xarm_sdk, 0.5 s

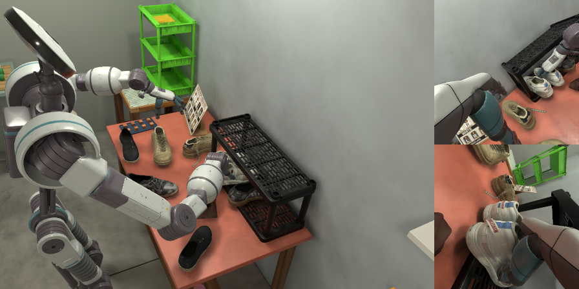R 807 51 92, 60 -14 -79, 23 97 0, 61, tips 22 22 153, 29 102 154, 6 105 154. L 602 389 305, 17 -4 -98, -95 25 -18, 110, tips 21 7 153, 30 -123 155, 5 -123 155. Base. Camera -20 -1189 1399, 40 69 -61, 88 -46 7
right.set_servo_cartesian([807.1, 50.6, 92.4, 179.8, 37.8, 166.6])
right.set_gripper_position(436)
right.move_thumb(22.3, 22.0, 152.7)
right.move_index(29.5, 101.9, 154.2)
right.move_middle(5.7, 105.2, 153.9)
left.set_servo_cartesian([602.5, 388.9, 304.7, -169.9, 0.1, -104.6])
left.set_gripper_position(784)
left.move_thumb(21.0, 7.0, 153.4)
left.move_index(29.9, -123.4, 154.8)
left.move_middle(5.4, -122.8, 154.7)
base.move(0.0, 0.0, 0.0)

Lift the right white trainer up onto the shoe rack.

right.set_servo_cartesian([711.8, 35.5, 145.9, 179.5, 37.9, 172.1])
right.set_gripper_position(268)
right.move_thumb(24.7, 59.8, 142.4)
right.move_index(29.5, 72.2, 149.1)
right.move_middle(5.7, 90.8, 151.9)
left.set_servo_cartesian([601.7, 388.8, 305.1, -169.9, 0.2, -104.6])
left.move_thumb(21.1, 6.2, 153.5)
left.move_index(29.8, -123.6, 154.8)
left.move_middle(5.5, -123.0, 154.7)
base.move(0.1, 0.0, 0.0)
